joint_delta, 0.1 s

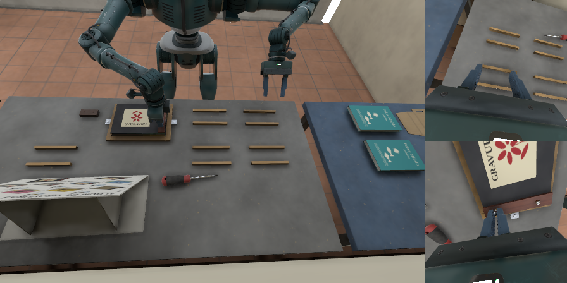R joints 80 17 -77 70 78 -96 -39, 551 -85 927, 0 -1 -100, -100 0 0, 8. L joints 82 91 -84 131 55 -56 -130, 454 366 999, 71 1 -71, 0 -100 -1, 60. Torso joints 380. Base. Camera 1033 54 1583, -51 8 -85, 4 100 7

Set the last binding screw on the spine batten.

R498498499497498502499492 B500500500
